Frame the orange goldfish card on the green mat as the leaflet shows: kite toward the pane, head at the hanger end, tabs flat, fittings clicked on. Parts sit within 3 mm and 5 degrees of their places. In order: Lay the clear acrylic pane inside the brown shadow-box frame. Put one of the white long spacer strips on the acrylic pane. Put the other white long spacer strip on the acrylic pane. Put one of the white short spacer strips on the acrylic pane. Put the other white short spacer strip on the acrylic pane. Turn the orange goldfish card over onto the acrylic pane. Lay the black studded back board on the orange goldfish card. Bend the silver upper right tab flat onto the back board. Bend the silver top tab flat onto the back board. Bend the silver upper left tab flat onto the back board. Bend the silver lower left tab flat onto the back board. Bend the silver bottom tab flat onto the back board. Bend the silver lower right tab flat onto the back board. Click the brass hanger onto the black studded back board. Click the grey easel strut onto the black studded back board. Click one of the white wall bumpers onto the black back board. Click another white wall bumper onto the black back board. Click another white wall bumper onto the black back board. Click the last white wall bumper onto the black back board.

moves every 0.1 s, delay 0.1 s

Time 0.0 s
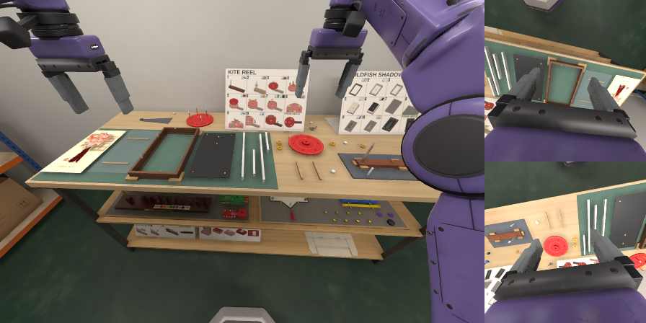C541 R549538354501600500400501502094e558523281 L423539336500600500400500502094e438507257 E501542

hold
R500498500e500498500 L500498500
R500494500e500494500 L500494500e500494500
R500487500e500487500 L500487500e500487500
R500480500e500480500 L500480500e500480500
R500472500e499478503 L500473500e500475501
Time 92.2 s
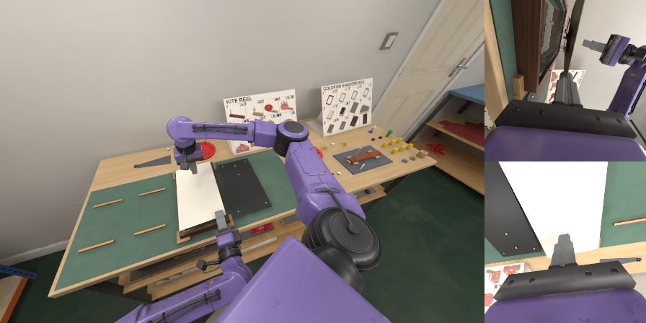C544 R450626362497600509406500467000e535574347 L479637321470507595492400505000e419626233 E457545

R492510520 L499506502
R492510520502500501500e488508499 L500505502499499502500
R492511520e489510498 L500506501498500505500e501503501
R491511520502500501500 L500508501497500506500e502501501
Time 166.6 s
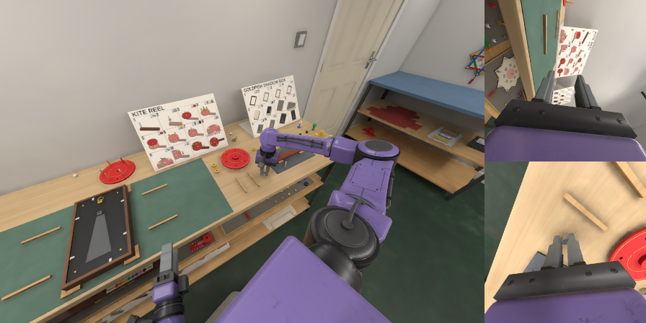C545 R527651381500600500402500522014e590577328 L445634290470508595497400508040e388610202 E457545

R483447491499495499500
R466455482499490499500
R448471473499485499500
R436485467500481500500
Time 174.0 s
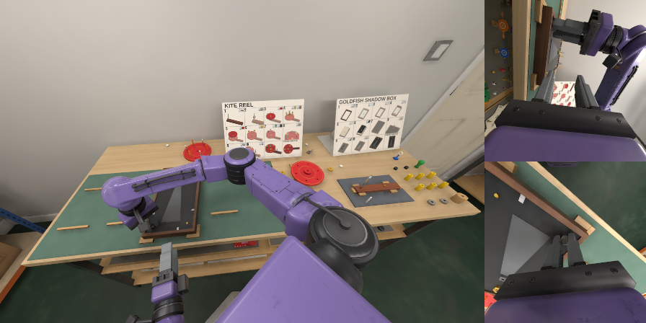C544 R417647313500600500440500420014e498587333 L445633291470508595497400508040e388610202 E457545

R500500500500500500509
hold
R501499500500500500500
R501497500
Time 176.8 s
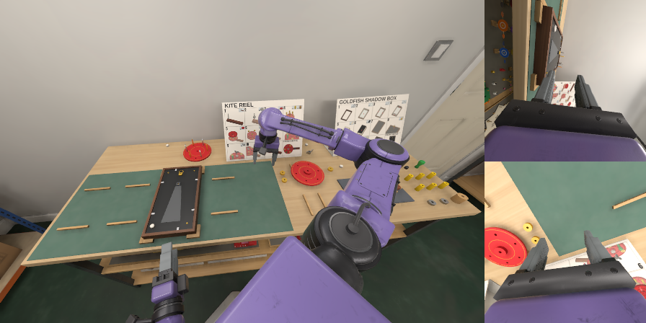C544 R528630378500600500401500514070e592576327 L445633290470508595497400508040e388610202 E457545

R582500513500520500500e529497464
R582500513500520500500e525497466
R583500513500520499500e520499470
R582500513500519499500e515500475
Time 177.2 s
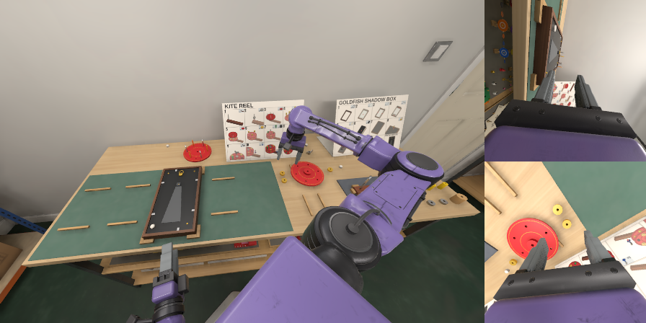C544 R555631383499600500407499537070e602576315 L445634290470508595497400508040e388610202 E457545

R582500512500519499500e512500479
R582500512500520499500e508500484
R582500512500520499500e506500490
R582500513500520499500
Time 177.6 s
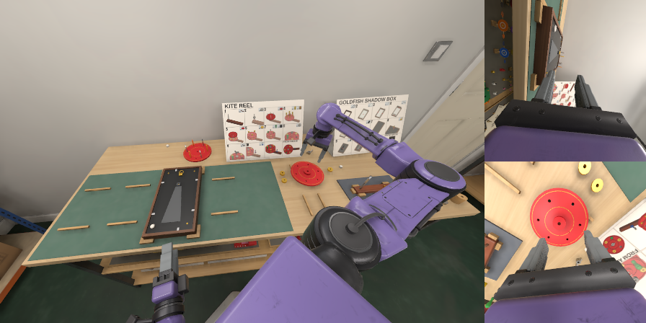C544 R580631386500600500416500554070e607576307 L445634290470508595497400508040e388610202 E457545

R582500513500519500500
R581501513501519500500
R578505512501519499500
R571512511501517499500
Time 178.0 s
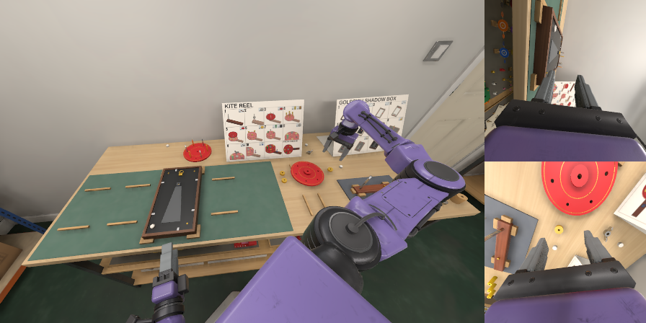C544 R608631391499600499431500572070e606576307 L445634290470508595497400508040e388610202 E457545

R551521509500512499500
R530527506501507499500
R512522504
hold
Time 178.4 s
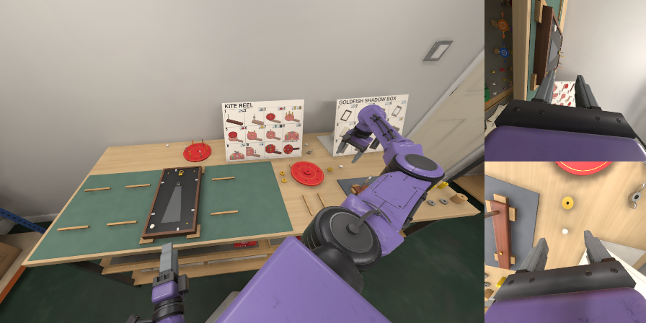C545 R627637393499600499443500582070e602577314 L445634290470508595497400508040e388610202 E457545

hold
R499500500500500499500
hold
hold
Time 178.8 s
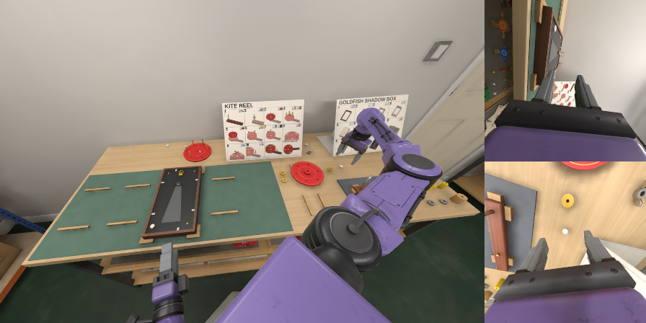C544 R628640394500600500444500583070e602577314 L445634290470508595497400508040e388610202 E457545

hold
R500500500
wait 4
R501511501500500500460
R503522502500500500460
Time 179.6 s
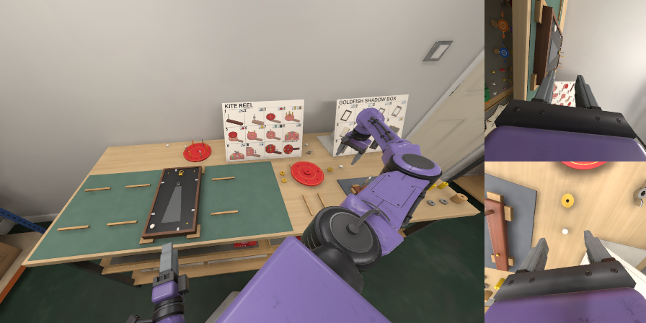C544 R628640394500600500444500583070e602577314 L445634290470508595497400508040e388610202 E457545

R504531502500500500467
R505532502
R504528501
R502523500
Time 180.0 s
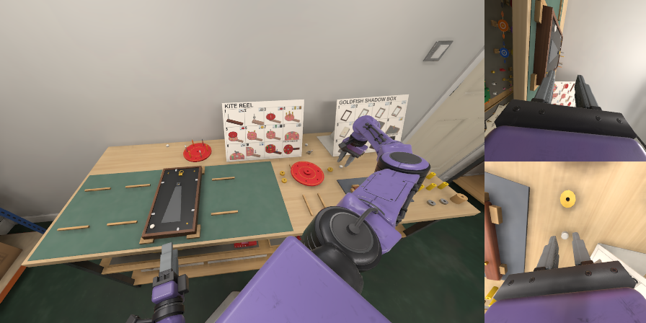C545 R630650394500600500444500583029e600578317 L445634290470508595497400508040e388610202 E457545

R501514500
hold
hold
hold
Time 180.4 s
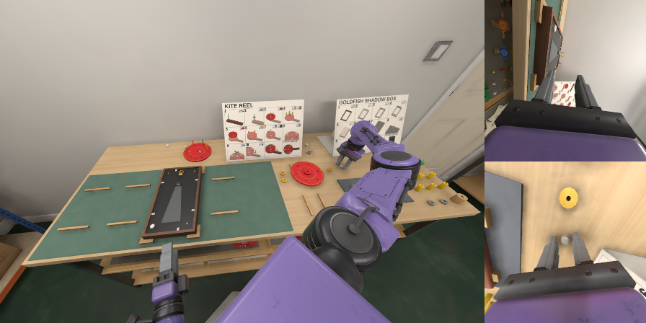C544 R630655395500600500444500583029e598579320 L445634290470508595497400508040e388610202 E457545

R500500499500500500471
hold
hold
R500500500
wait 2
R500488500
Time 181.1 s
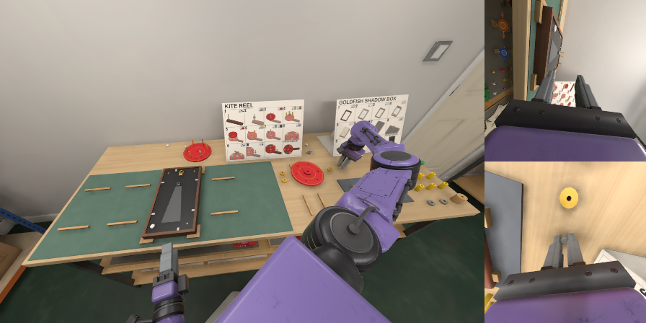C544 R630655395500600500444500583014e598579320 L445634290470508595497400508040e388610202 E457545

R500474500
R500459500
R497449499
R488447499500498500500
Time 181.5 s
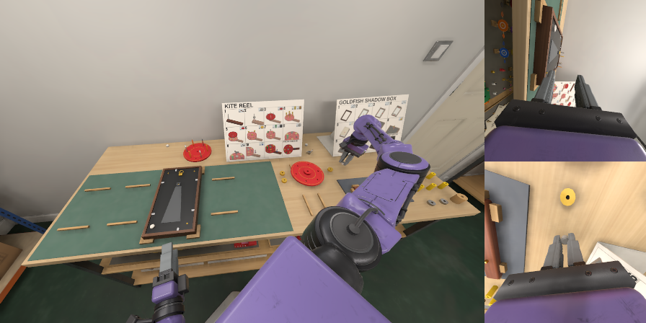C544 R630646395500600500444500583014e600578317 L445634290470508595497400508040e388610202 E457545

R476451500500496500500
R457465501500492500500
R441479502500488500500
R429489502499486500500
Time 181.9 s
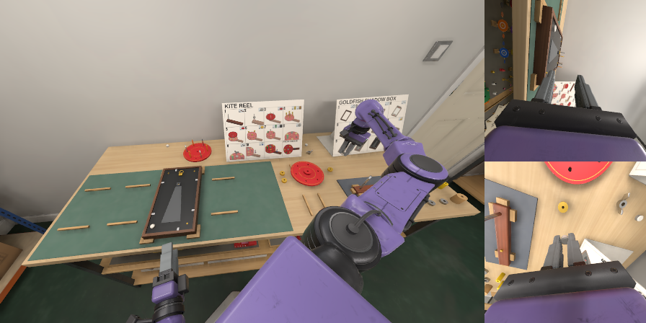C544 R621631395500600501440500580014e603576313 L445634290470508595497400508040e388610202 E457545

R425494501499486501500
R423495501499486501500
R424496501499485501500
R424495501499485501500
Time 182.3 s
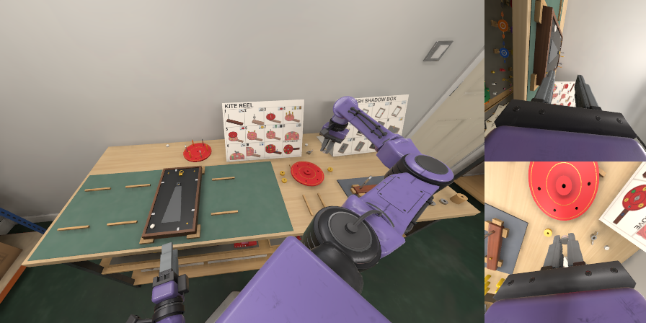C544 R596629396500600500427500569014e604575311 L445634290470508595497400508040e388610202 E457545

R426496501500486501500
R438496501500488500500
R452498501500491500500
R472498500
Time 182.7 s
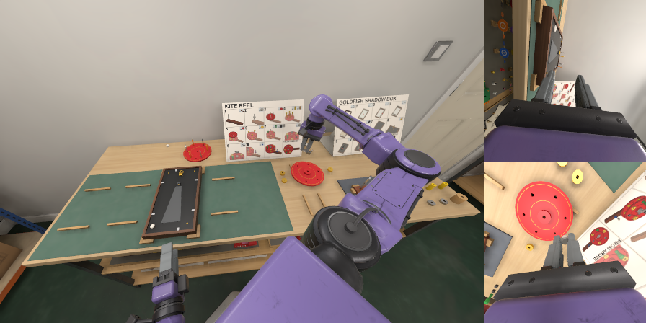C544 R573627396500600500417500556014e601575316 L445634290470508595497400508040e388610202 E457545

hold
hold
hold
R500500500
B500500505
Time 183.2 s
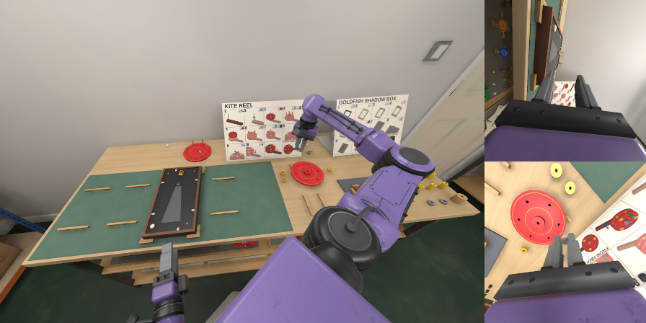C544 R568627396500600500416500554014e599575318 L445634290470508595497400508040e388610202 E457545

B500500515
B500500527
R498500500500499500500 B500500537
L499500499 B500500547
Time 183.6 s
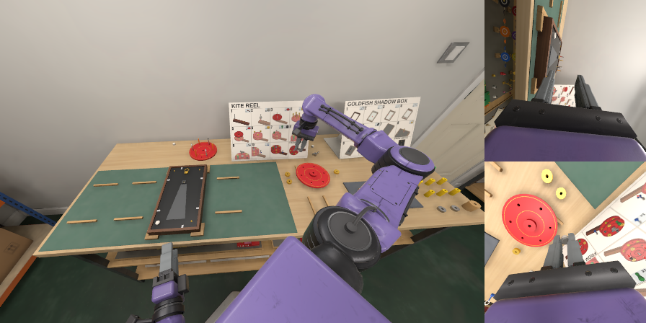C544 R568627396500600500416500554014e601575317 L444634290470508595497400508040e387610204 E457545

R498500500 L499500499 B500500556
B500500563
R499499500 B500500569
R499499500 B500500575
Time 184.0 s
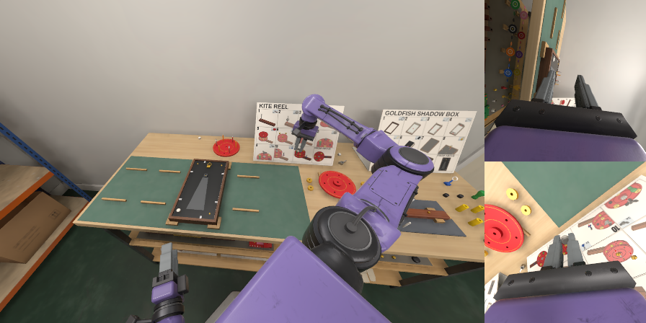C545 R567627396500600500415500553014e602575316 L444634290470508595497400508040e387610205 E457545

B500500579
B500500581
R499500500 B500500582
B500500582
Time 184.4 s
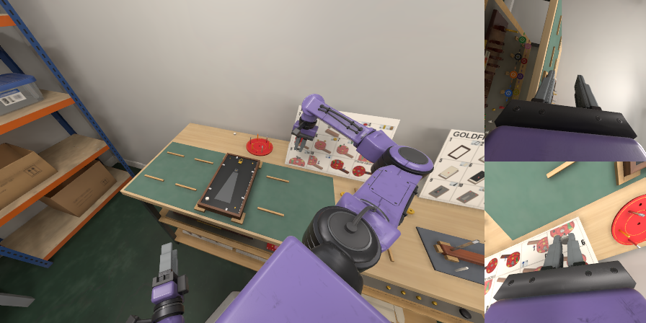C545 R567627397500600500415500553014e602575316 L444634290470508595497400508040e387610205 E457545

B500500579
B500500575
B500500570
B500500564
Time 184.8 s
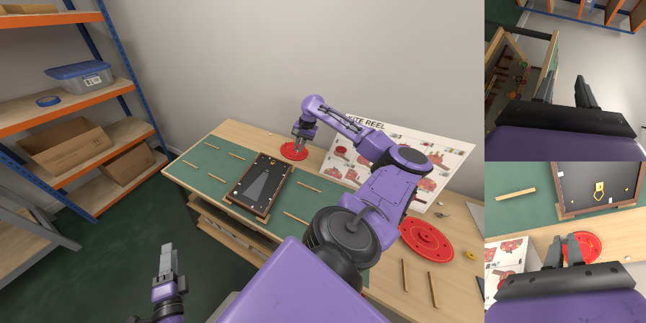C545 R567627397500600500415500553014e602575316 L444634290470508595497400508040e387610205 E457545

R501499499 B500500556
B500500547
B500500537
R502500500 B500500527
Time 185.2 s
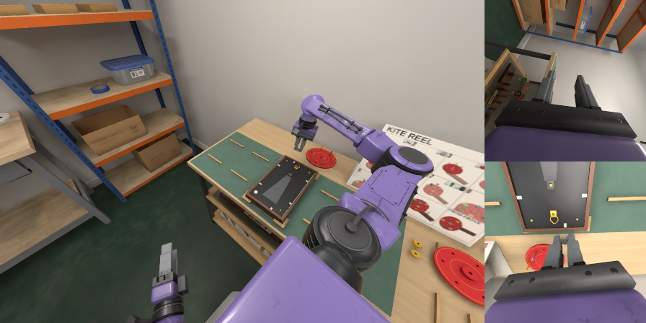C544 R567627396500600500415500553014e601575317 L445634290470508595497400508040e388610204 E457545

B500500516
R503500499 L501500501
R502500499
hold
